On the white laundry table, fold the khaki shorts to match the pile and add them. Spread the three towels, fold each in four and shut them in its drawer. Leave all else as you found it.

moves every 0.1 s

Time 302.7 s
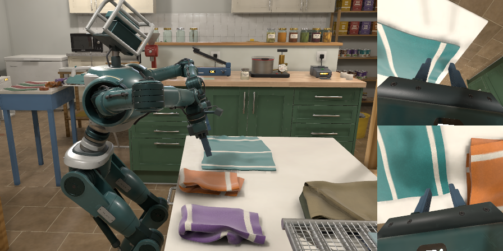C516 R519614549531595498502497400043e471548484 L523614630531595500491503599044e497554705

R507491502497485504503 L508490499497487504503
R509492503497485504500e504492505 L509492497497487504500
R510492503497485504500 L510493497497486504500
R510493503497485504500 L511493497497486503500
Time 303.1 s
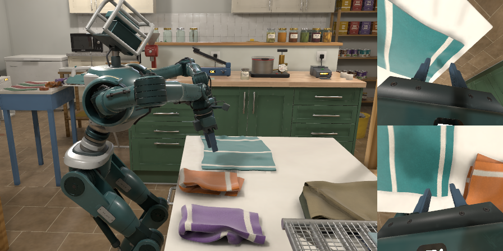C516 R523610551526597500526493404046e473545485 L527610629525597501470507595047e498553702

R511494503497485504500 L512493497497487503500
R512495503497485504500 L513494497497487504500
R512495503497485504500 L513495497497487504503
R512495504497485504503 L512496496497487503500
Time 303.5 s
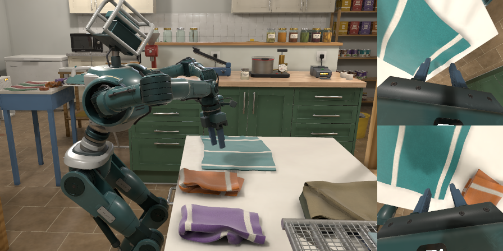C516 R528608552519598501548491413046e477544489 L533608628519598501451509587050e500553699

R512496504496485504500 L512496496496486503500
R511497503496485504500 L512497496496486504500
R511498502497485504500 L512498497497486504500e504498492
R511499502498485503500 L511498497498486503500e504496491
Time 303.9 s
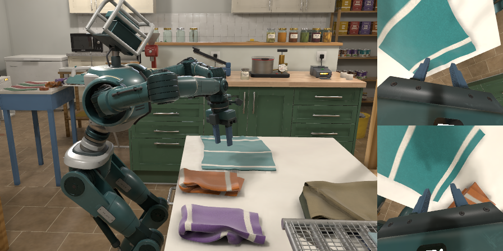C516 R533607553513599499567491427049e481544493 L538607626513599500433509573050e502553696

R510498503499484503500 L510498497499484502500
R510498503499483503500 L510499498499483502500
R510499503499483503500 L511499498499483503500
R511499503499484503500 L511499497499484503500
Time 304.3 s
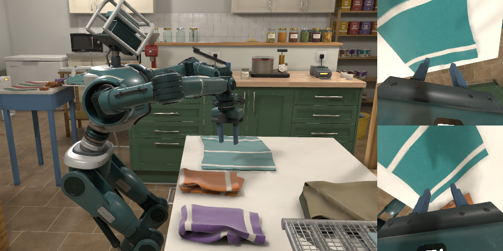C516 R538606555509600501584493446049e485545497 L543606625509600501416507554050e504553692

R511499503499483503500e507499509 L510499497499484503500
R511499503499483502500 L510499497499483503500
R511499503499483502500 L511499497499483502500
R511499503499483503500 L511499497499483502500
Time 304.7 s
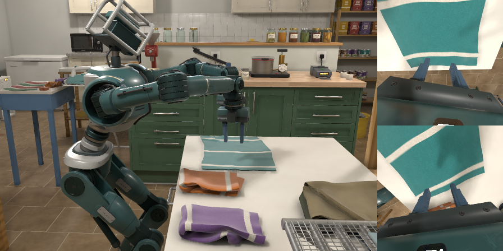C516 R542605556505600501594495467049e488545501 L547606624505600501406504533050e506553688

R511500503499484503503 L510499497499483503503
R511500502499484503500 L510499497499484503500
R510500502499484503500 L510500497499485502500e503497490
R506500502500490502500 L506500498500490501500
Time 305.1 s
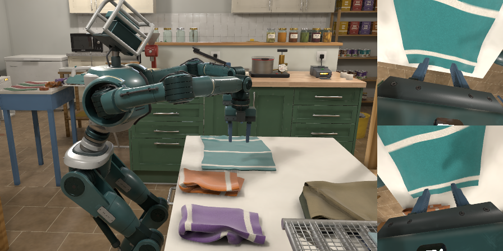C516 R547605557500600500600500492052e492547506 L551606623500600500400500508053e507553683

hold
hold
hold
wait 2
R501510500496500500500 L498511500
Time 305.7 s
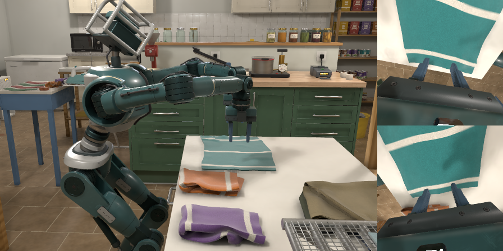C516 R547605557500600500600500495052e492547506 L552605622500600500400500505053e507552683

R501521500492499500500 L497522501500499500500
R501526501491499500500 L497527501500498500500
R500525500491499500500 L496526501
R500525500491499500500 L496526500500499500500
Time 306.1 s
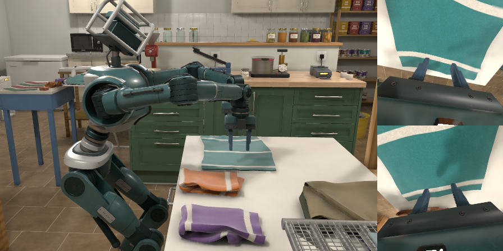C516 R547614557500599489600500496052e496550511 L551614623500600500400500504053e507558684

R500523500492499500500 L496524501500498500500
R501514500495500500500 L497515500
L499504500
hold
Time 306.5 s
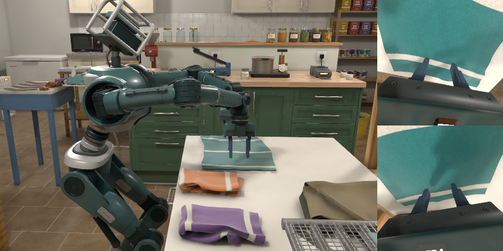C516 R548622557499598479600500496052e498552515 L549623623500600500400500502053e508561685

hold
L500500500
hold
R500502500 L500502500
R500505500 L500505500
R500508500 L500508500
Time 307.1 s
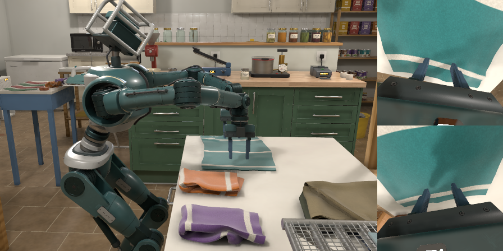C516 R548623557499598479600500496052e498552515 L549624623501600500400501502053e508562685

R500509500e501500502 L500509500
R500508500 L500508500
R500507500 L500508500
R500507500 L500506500
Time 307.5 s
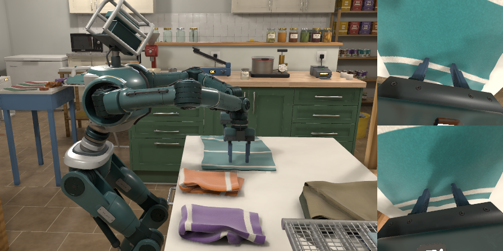C516 R548627557499598479600500496052e499553516 L549627623500600500400500502053e508563685

R500504500500500500497 L500503500500500500497
R500502500500500500496 L500503500500500501509
R500502500500500500490
R500502500500500501503
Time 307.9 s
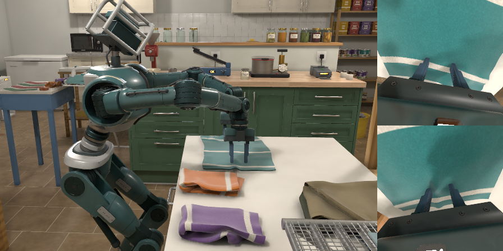C516 R548627557500598479600499496043e499553516 L549627623500600500400500502052e508564685

L500503500500500500500
hold
hold
R500502499500500500494 L500503500500500500494
hold
